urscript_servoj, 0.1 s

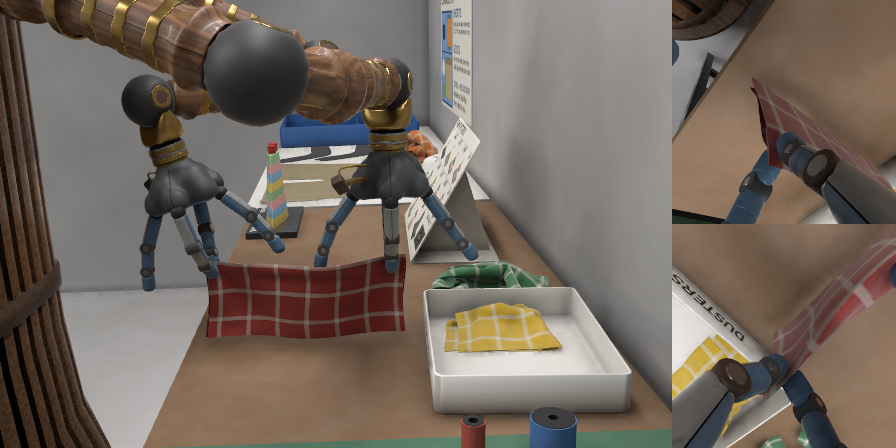R joints 30 70 -100 103 68 -85 -16, 608 -26 144, 0 1 -100, -2 100 1, 0, tips 0 -9 181, 115 0 177, 1 10 179, -129 0 171. L joints 15 66 -120 140 40 -101 37, 312 -21 142, 27 0 -96, 4 100 2, 0, tips 0 5 181, 115 0 177, -1 -15 181, -115 0 177. Torso joints 458. Base. Camera 589 -1220 522, -6 97 -26, 100 5 -4
servoj([0.5244, 1.2209, -1.7387, 1.7983, 1.1843, -1.4878, -0.2733]) # right
rq_move(255) # right
set_thumb([0.000, -0.009, 0.181]) # right
set_index([0.115, 0.000, 0.177]) # right
set_middle([0.001, 0.010, 0.179]) # right
set_ring([-0.129, 0.000, 0.171]) # right
servoj([0.2645, 1.1560, -2.1013, 2.4411, 0.6962, -1.7662, 0.6508]) # left
rq_move(255) # left
set_thumb([0.000, 0.005, 0.181]) # left
set_index([0.115, 0.000, 0.177]) # left
set_middle([-0.001, -0.015, 0.181]) # left
set_ring([-0.115, 0.000, 0.177]) # left
set_torso([0.458])
set_base([0.000, 0.000, 0.0000])

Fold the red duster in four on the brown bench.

servoj([0.5418, 1.2165, -1.7473, 1.8032, 1.1769, -1.4829, -0.2824]) # right
set_thumb([0.000, 0.020, 0.161]) # right
set_index([0.116, 0.000, 0.177]) # right
set_middle([0.000, -0.027, 0.152]) # right
set_ring([-0.130, 0.000, 0.171]) # right
servoj([0.2482, 1.1461, -2.0963, 2.4210, 0.6939, -1.7642, 0.6491]) # left
set_thumb([0.000, -0.010, 0.173]) # left
set_middle([0.000, 0.006, 0.169]) # left
set_base([0.000, 0.000, -0.0004])
